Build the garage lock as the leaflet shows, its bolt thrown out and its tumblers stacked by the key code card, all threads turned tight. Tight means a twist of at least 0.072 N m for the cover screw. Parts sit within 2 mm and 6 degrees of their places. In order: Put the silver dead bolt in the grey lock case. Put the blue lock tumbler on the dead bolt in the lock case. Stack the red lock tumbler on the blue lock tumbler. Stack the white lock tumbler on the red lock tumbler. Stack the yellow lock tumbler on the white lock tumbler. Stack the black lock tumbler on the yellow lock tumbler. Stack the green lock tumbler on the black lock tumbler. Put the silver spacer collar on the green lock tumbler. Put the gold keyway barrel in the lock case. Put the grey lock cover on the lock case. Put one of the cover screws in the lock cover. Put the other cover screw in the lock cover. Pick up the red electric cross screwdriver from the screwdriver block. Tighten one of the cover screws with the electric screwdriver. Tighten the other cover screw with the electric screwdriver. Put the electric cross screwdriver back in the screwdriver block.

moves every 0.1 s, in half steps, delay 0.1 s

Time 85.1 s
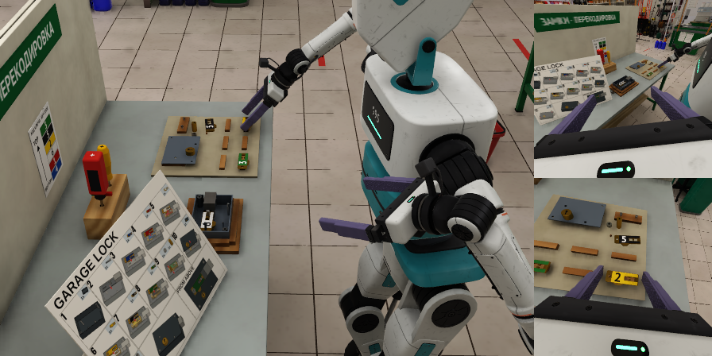C537 R482761674437578502503500600091e584664678 L535687475437541566567487573128e622720423

hold
hold
R500500500500500500460
R500500500500500500460
R500500500500500500460
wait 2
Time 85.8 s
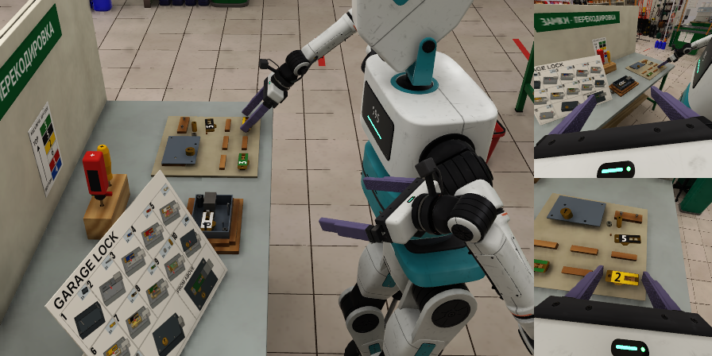C537 R481761674437578502503500600080e584665678 L535687475437541566567487573128e622720423

R500500500500500500490
R500500500500500500490
R500500500500500500490
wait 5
R500492500
R500482498
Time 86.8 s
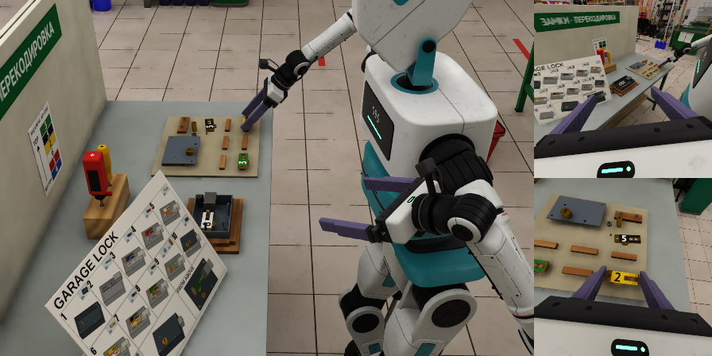C537 R481761674437578502503500600077e585664678 L535687475437541566567487573128e622720423

R499466486
R495454472
R489452447
R486462427
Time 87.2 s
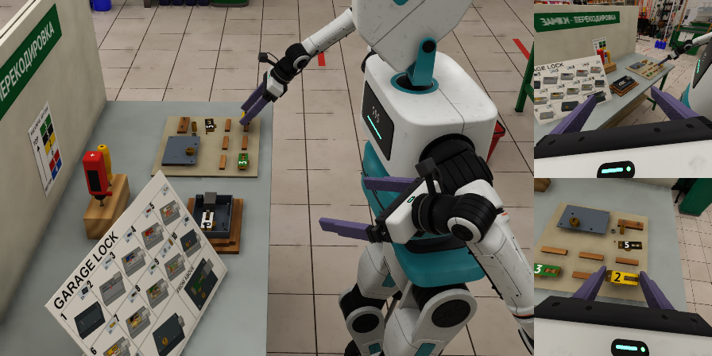C537 R480752667437578502503500600077e587662677 L535687475437541566567487573128e622720423

R482478411
R481490399
R481496395
R481500395
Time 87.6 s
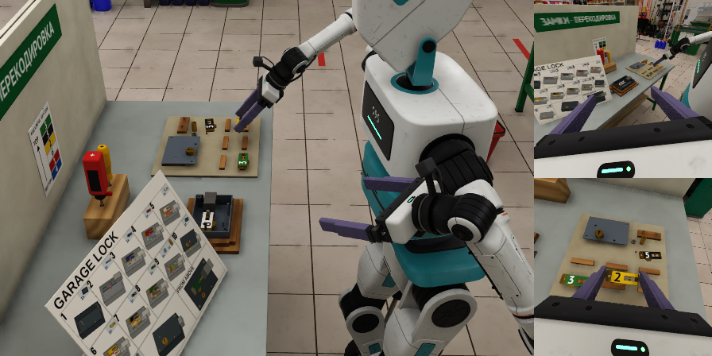C537 R476749646437578502503500600077e580669679 L535687475437541566567487573128e622720423

R479500395
R479500395
R481500393
R481500393
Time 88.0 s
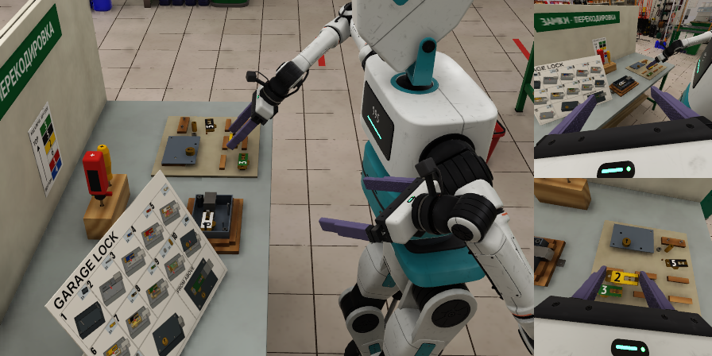C537 R472749623437578502503500600077e560681679 L535687475437541566567487573128e622720423

R481500395
R479500395e388550450
R481500395e391544438
R481500395e396542425
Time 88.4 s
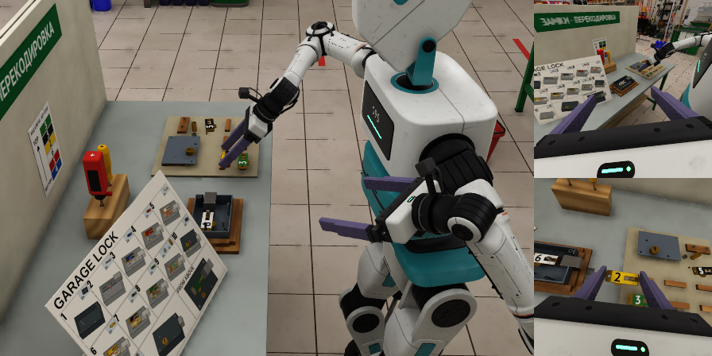C537 R467749596437578502503500600077e535692668 L535687475437541566567487573128e622720424

R481502395
R481500393
R481498393
R481498395
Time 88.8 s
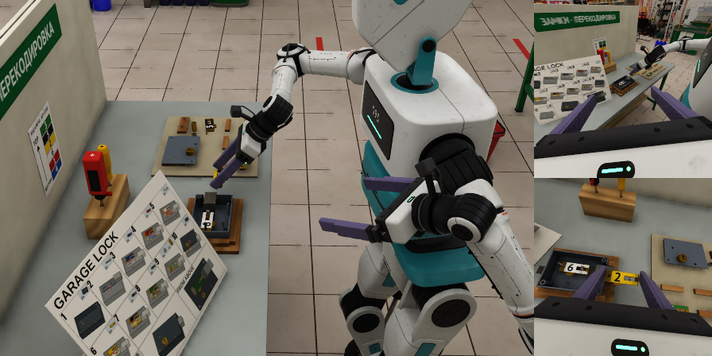C537 R463749576437578502503500600077e515700648 L535687475437541566567487573128e622720424

R481500399
R483502403e455510408
R486506417e468506424
R489508435e479504437
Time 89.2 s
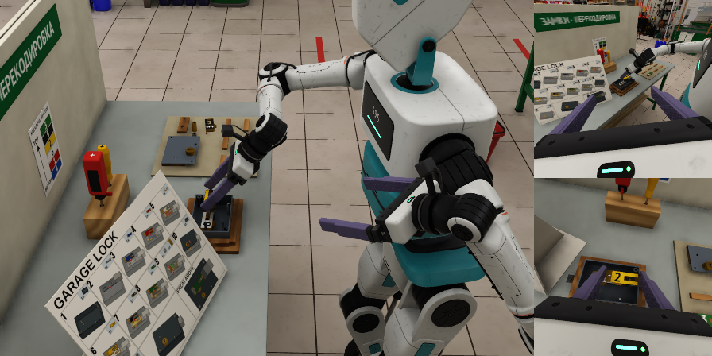C537 R458750553437578503503499600077e505703628 L535687475437541566567487573128e622720424

R492506460
R497506478
R499504490
hold
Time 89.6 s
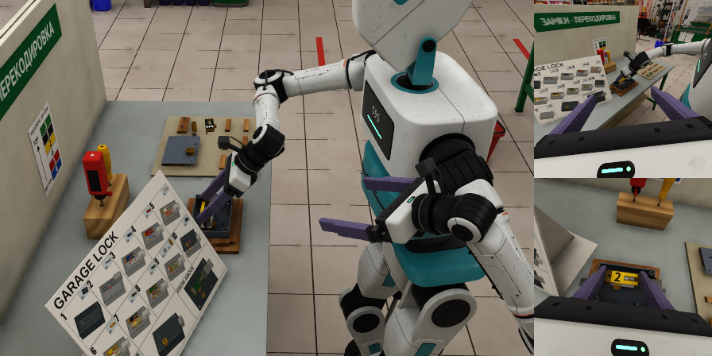C537 R458751549437578502503500600077e503704622 L535687475437541566567487573128e622720424

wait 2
R502500500
R502504500
R502508500
R502510500
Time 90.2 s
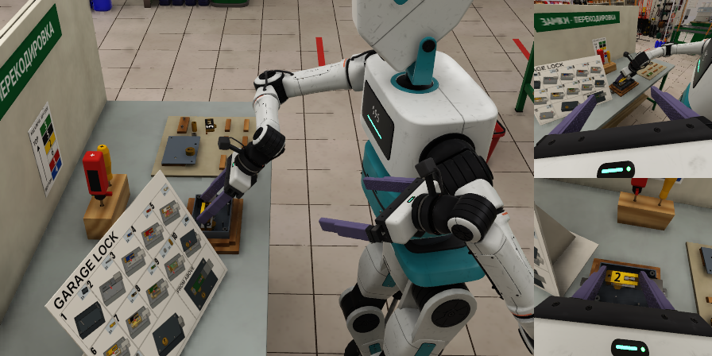C537 R458752549437578502503500600077e503705622 L535687475437541566567487573128e622720424

R500510500
R500510500
R500510500
R500510500
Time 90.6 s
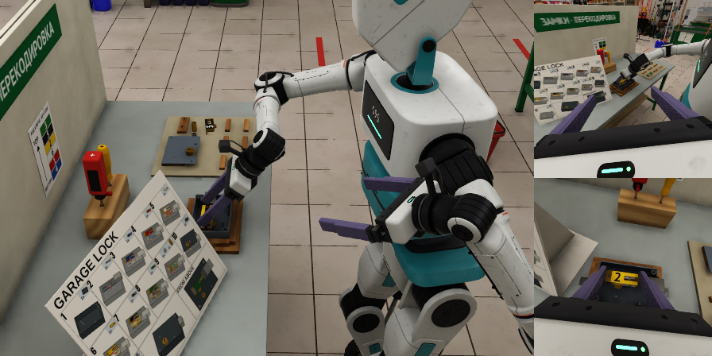C537 R458754549437578502503500600077e504706622 L535687475437541566567487573128e622720424

R500510500
R500510500
R500510500
R500510500
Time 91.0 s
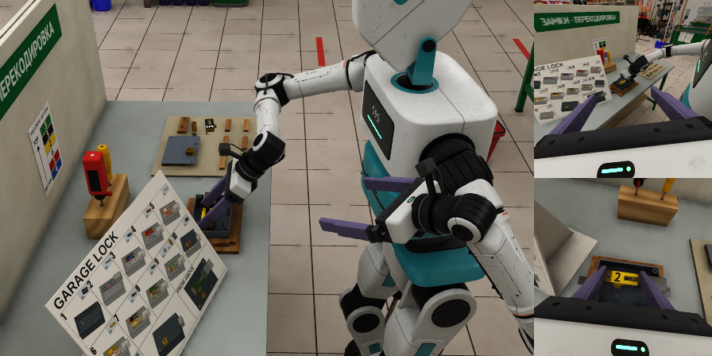C537 R458756549437578502503500600077e504707622 L535687475437541566567487573128e622720424

R502510500
R502510500
R500506500
hold
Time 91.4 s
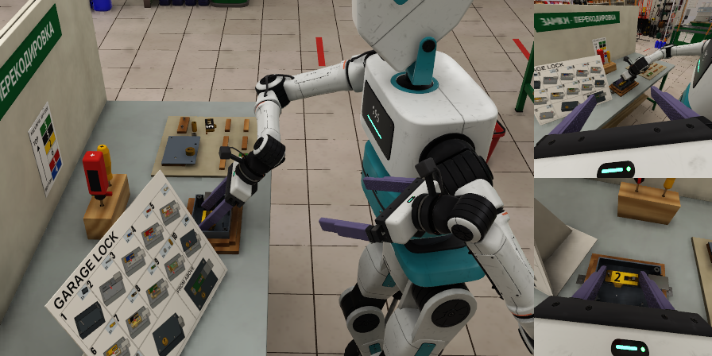C537 R458758549437578502503500600077e505708622 L535687475437541566567487573128e622720424

R500500500
hold
hold
R500500500500500500510
R500500500500500500506
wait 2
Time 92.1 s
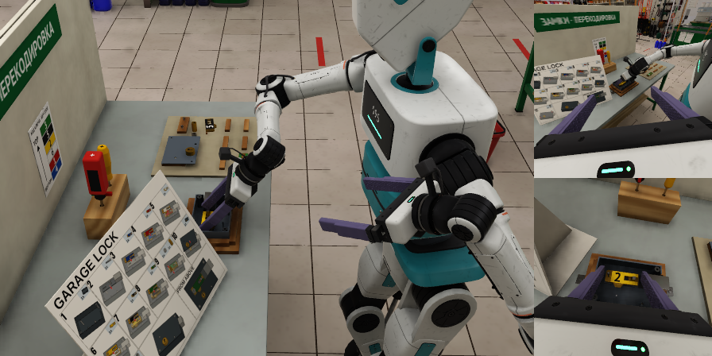C537 R458758549437578502503500600084e505708622 L535687475437541566567487573128e622720424

hold
hold
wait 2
R500490500
R500478500
